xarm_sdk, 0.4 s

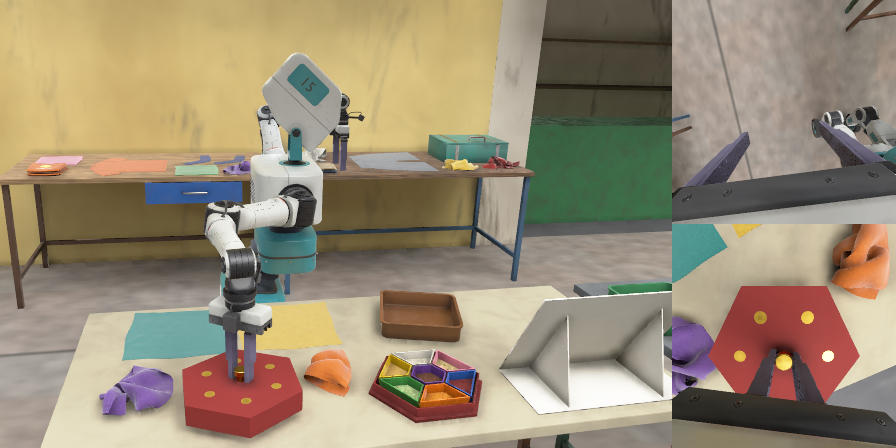R -155 -746 887, 0 0 -100, 82 -57 0, 29. L 333 496 1085, 0 0 -100, 0 -100 0, 128. Base. Camera -223 -1930 1606, 21 93 -30, 98 -21 4
right.set_servo_cartesian([-154.5, -746.3, 887.1, -179.9, -0.1, 55.2])
right.set_gripper_position(192)
left.set_servo_cartesian([333.0, 495.9, 1084.5, -180.0, 0.0, 0.0])
left.set_gripper_position(850)
base.move(0.0, 0.0, 0.0)

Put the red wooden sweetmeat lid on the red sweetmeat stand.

right.set_servo_cartesian([-152.1, -745.9, 934.2, -179.9, 0.2, 55.4])
right.set_gripper_position(2)
left.set_servo_cartesian([333.0, 496.0, 1084.4, -180.0, 0.0, 0.0])
base.move(0.2, 0.0, 0.0)
